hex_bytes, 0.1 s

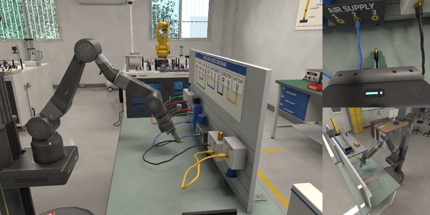R 79 480 991, 51 86 6, 11 0 -99, 12. Base. Camera 570, 0 31 95, 100 0 0

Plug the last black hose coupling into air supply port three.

88E80085F80E871815FFF800800800
